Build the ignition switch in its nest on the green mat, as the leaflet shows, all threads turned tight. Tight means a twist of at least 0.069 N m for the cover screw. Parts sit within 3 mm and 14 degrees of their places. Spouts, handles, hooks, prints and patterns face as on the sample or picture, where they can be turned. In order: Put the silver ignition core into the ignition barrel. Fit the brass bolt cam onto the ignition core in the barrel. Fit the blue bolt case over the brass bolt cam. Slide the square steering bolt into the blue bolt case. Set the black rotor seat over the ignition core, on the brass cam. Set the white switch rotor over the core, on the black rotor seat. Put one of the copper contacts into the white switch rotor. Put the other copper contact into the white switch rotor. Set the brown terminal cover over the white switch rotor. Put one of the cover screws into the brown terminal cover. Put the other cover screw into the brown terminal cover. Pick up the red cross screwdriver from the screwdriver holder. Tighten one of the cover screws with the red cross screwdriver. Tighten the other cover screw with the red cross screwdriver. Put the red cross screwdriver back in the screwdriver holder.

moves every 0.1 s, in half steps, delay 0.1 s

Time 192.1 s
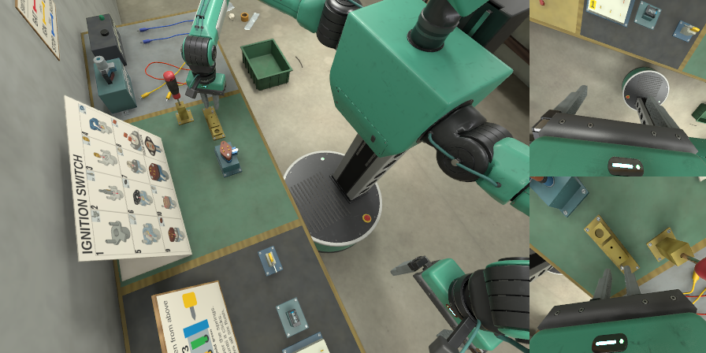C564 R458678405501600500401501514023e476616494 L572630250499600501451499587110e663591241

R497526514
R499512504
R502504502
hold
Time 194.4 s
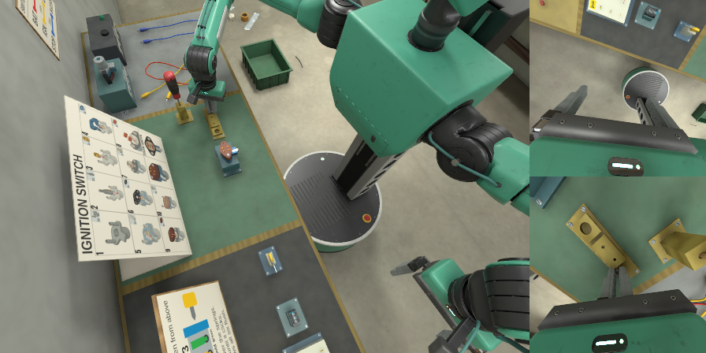C564 R456686407501600500401501516007e477618496 L571630250499600501451499587110e663590241

R519436449500478500500
R525438426500470500500
R530448414500468500500e453476423
R533456409500466500500e453472413
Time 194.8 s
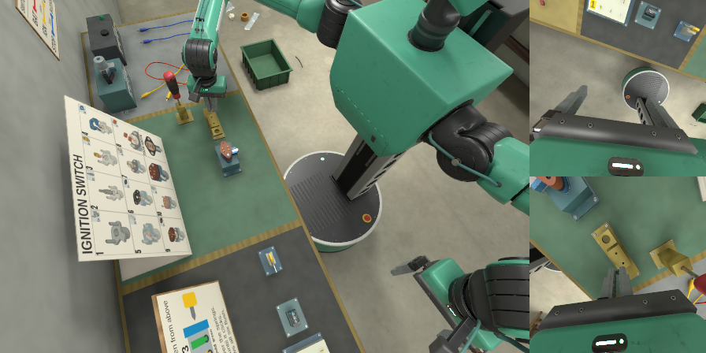C564 R460674397500600500400500501007e472615489 L572630250499600500451499587110e663590241

R533462407500466500500
R533468407500466500500
R533476409500468500500
R526494424498474500500
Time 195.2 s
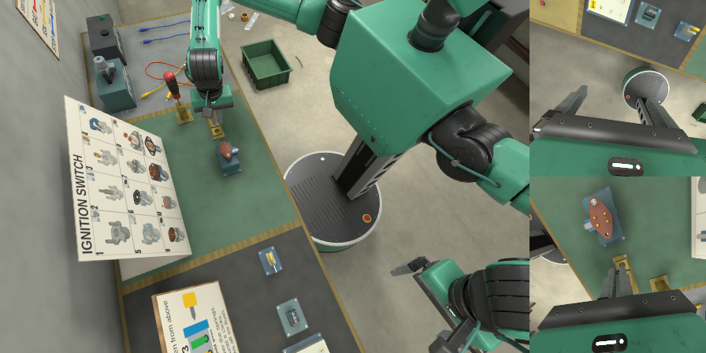C564 R467666375500600501404501474007e461609464 L572630250499600500451499587110e663590241

R520510443498482500500
R512518470
R506518489
R502512500e499500494
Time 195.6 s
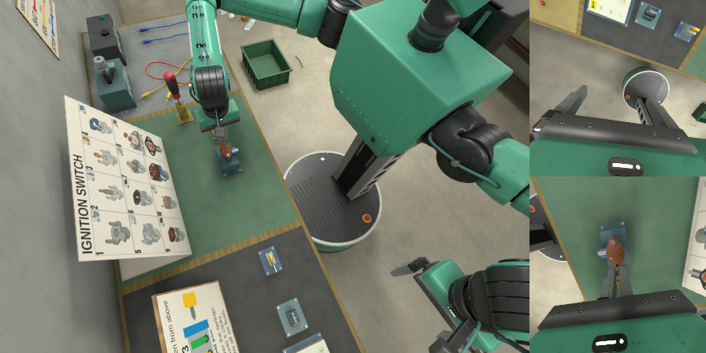C564 R470667364500600501407501463007e458610456 L572630250499600501451499587110e663591241

hold
hold
R501498504500498500500
hold
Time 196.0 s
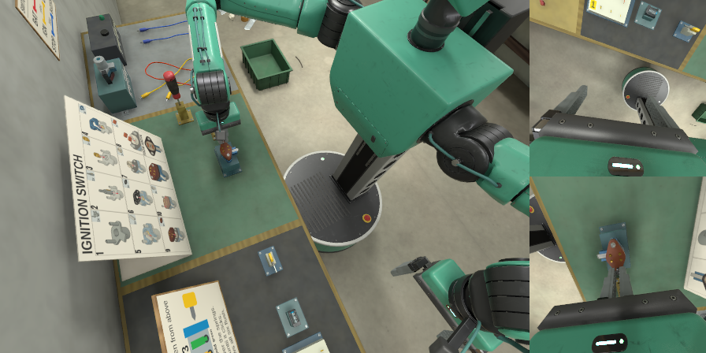C564 R470669364500600501407500463007e458610455 L572630250499600501451499587110e663591241

R500498502
hold
R500502502500502500500
R499506504
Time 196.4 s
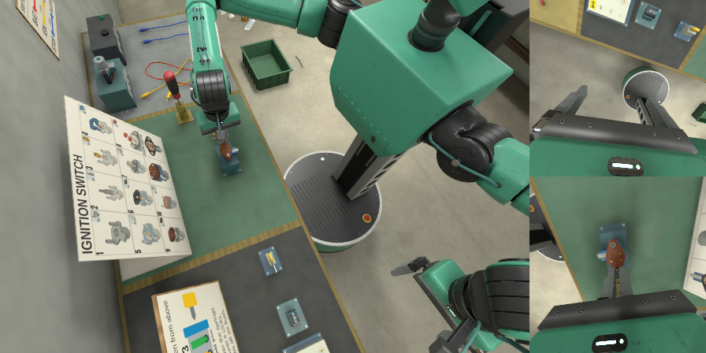C564 R470669364500600501407501463007e458610455 L572630250499600501451499587110e663591241

R501508504
R502508502
R502508502
R502508502
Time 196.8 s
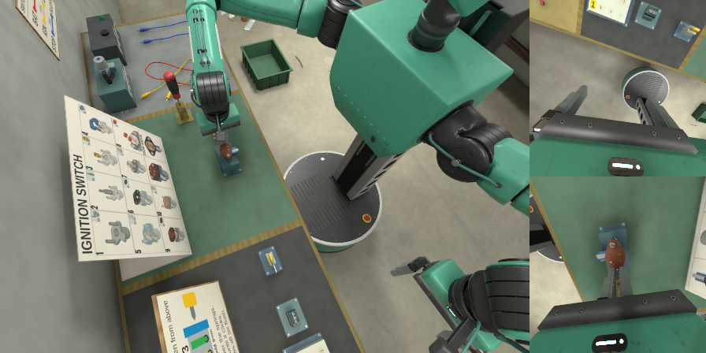C564 R470671364500600501407501463007e458611456 L572630250499600501451499587110e663591241

R502510502
R500510502
R502498502
hold
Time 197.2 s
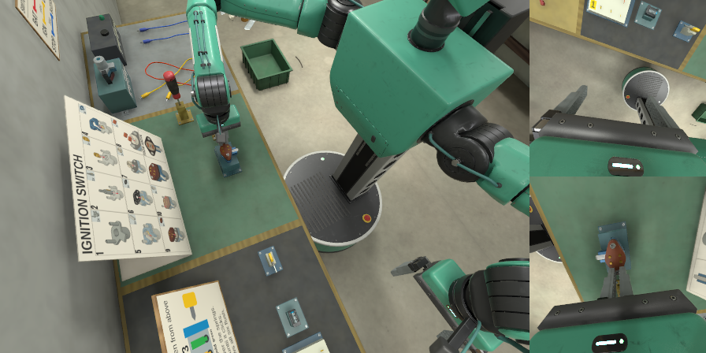C564 R470672364500600501407500463007e458612456 L572630250499600501451499587110e663590241

hold
hold
hold
hold
R500498502500500500507
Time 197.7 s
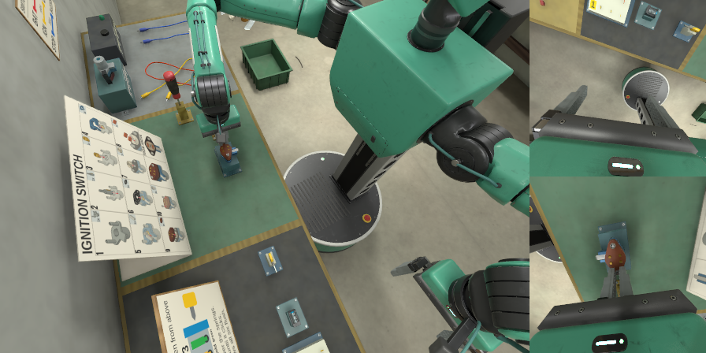C564 R470672364500600501407501463007e458612456 L572630250499600501451499587110e663591241

hold
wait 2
R502496502
R502484502
R497466505
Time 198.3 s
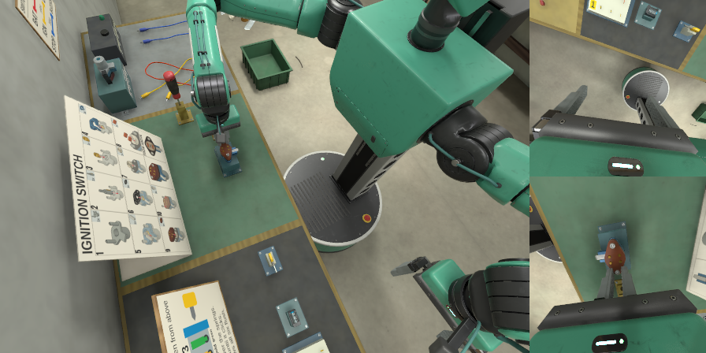C564 R470672364500600501407501463014e458612455 L572630250499600501451499587110e663591241

R479444522
R461428541500500500507
R448424555
R440430561500500500513
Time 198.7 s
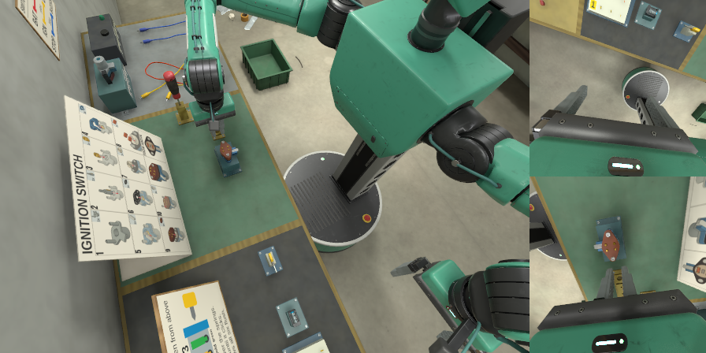C564 R465659370500600501407501463021e461607463 L572630250499600501451499587110e663591241

R436434564e521480549
R435436566502500500516e521480547
R433440568e520482541
R433444568
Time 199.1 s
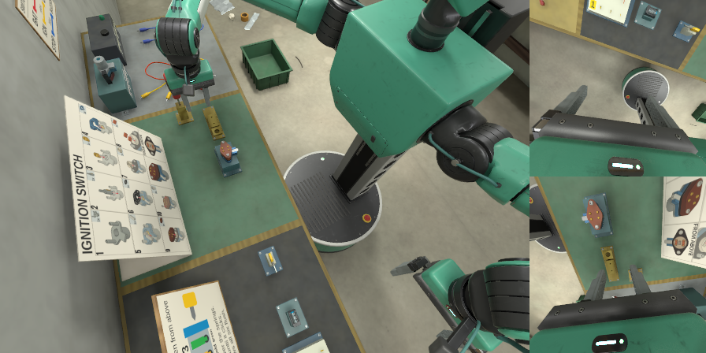C564 R451645383501600501407501463050e466603474 L572630250499600501451499587110e663591241

R433446568502502502500
R433452566
R441468559
R453488548502500500500
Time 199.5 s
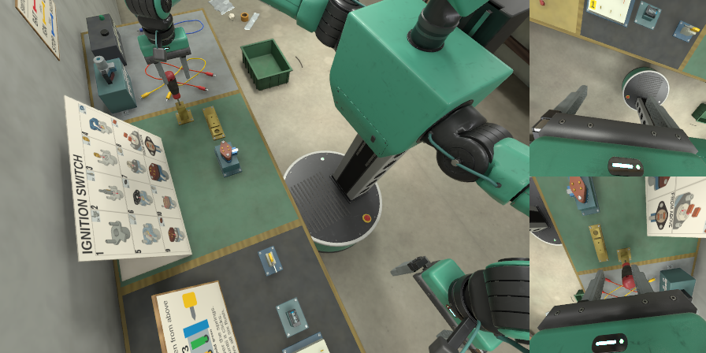C564 R438636396500600501407501464050e468602480 L572630250499600501451499587110e663591241

R474506529
R491516513
R499512504
hold
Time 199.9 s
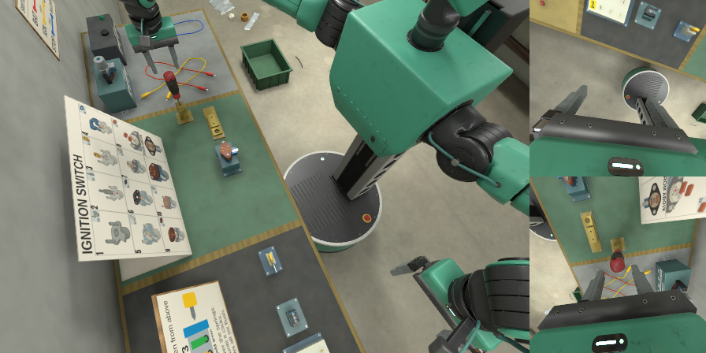C564 R432636402501600502407501464050e469603483 L571630250499600501451499587110e663590241

hold
R502514500498500502500
R504532501e504506509
R504552503
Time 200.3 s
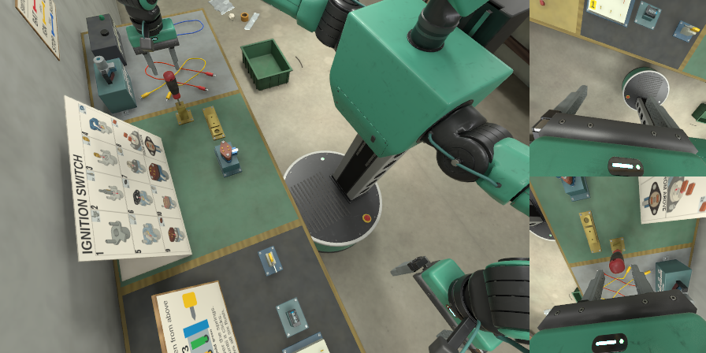C564 R431637402500600502407500464050e470604483 L572630250499600501451499587110e663590241

R502564500
R502568500
R502566500
R502548502
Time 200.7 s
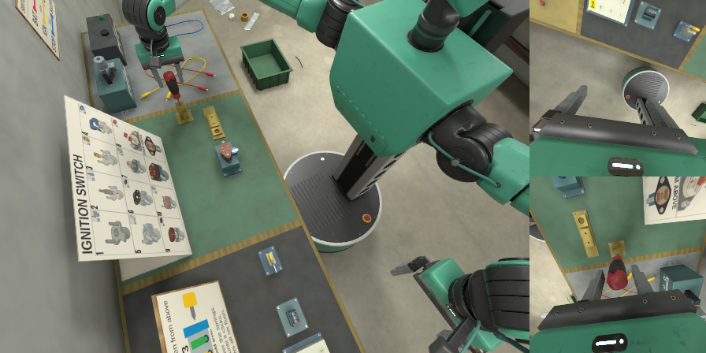C564 R432651402500600501407500464050e470608485 L571630250499600501451499587110e663591241

R502530502500500502460
R502512500500498502460
R502504500500498500472
hold
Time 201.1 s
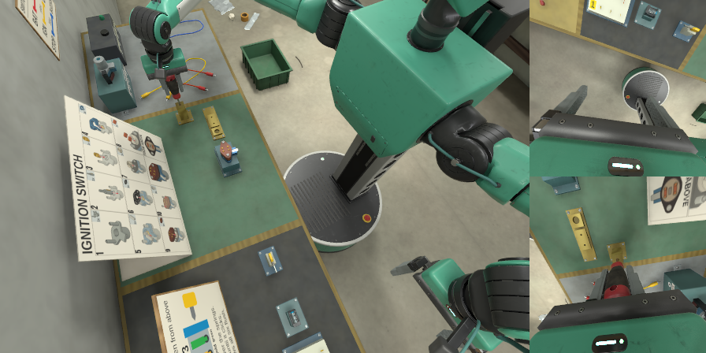C564 R432658402499600501407499464032e470611486 L572630250499600501451499587110e663591241

R502500502
R502486502
R502466502
R502432500e499470494
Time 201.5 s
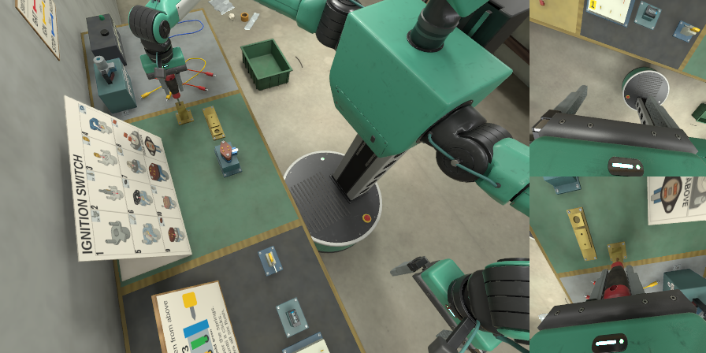C564 R431656402499600501407500463032e470610486 L571630250499600501451499587110e663591241

R504410501
R504410499
R509432494500492500500
R532450464500450500500
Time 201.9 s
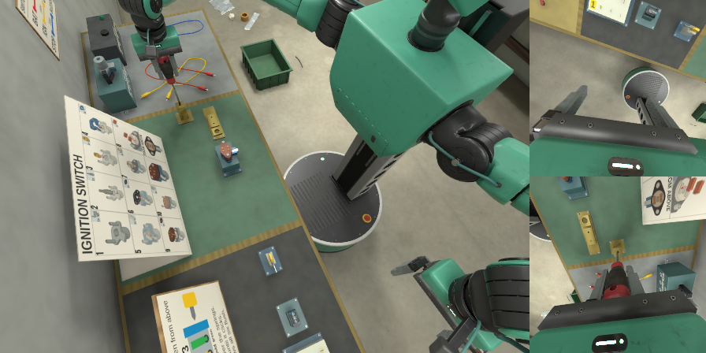C564 R432640402499600501407500463032e470605484 L572630250499600500451499587110e663591241

R559466432500408500500
R569476422500386500500e477484450
R568480428500382500500e479486451
R562484435498382500500e481492453
